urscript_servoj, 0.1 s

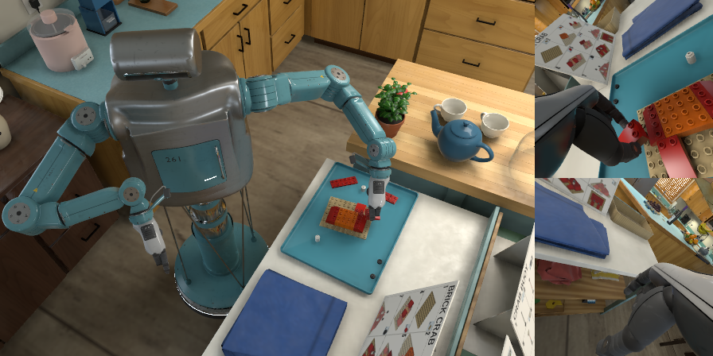R joints 71 45 -90 144 -151 92 -93, 352 -122 983, 0 0 -100, 99 16 0, 54, tips 15 0 124, 16 95 125, 6 43 74. L joints -49 54 42 102 89 -46 -40, 283 542 886, 0 1 -100, -97 26 0, 15, tips 15 -25 124, 15 -67 125, 7 -44 63. Torso joints 366. Base. Camera 1050 115 2130, -62 8 -78, 19 98 -6
servoj([1.2344, 0.7866, -1.5628, 2.5114, -2.6294, 1.6110, -1.6255]) # right
rq_move(111) # right
set_thumb([0.015, 0.000, 0.124]) # right
set_index([0.016, 0.095, 0.125]) # right
set_middle([0.006, 0.043, 0.074]) # right
servoj([-0.8589, 0.9367, 0.7285, 1.7717, 1.5499, -0.8109, -0.6959]) # left
rq_move(215) # left
set_thumb([0.015, -0.025, 0.124]) # left
set_index([0.015, -0.067, 0.125]) # left
set_middle([0.007, -0.044, 0.063]) # left
set_torso([0.366])
set_base([0.000, 0.000, 0.0000])

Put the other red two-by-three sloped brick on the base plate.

servoj([1.2341, 0.7867, -1.5633, 2.5112, -2.6303, 1.6107, -1.6257]) # right
rq_move(109) # right
set_thumb([0.015, -0.001, 0.124]) # right
servoj([-0.8394, 0.7383, 0.7711, 1.9750, 1.1772, -0.8507, -0.2652]) # left
rq_move(255) # left
set_thumb([0.016, -0.040, 0.120]) # left
set_index([0.017, -0.052, 0.121]) # left
set_base([0.000, 0.000, 0.0004])
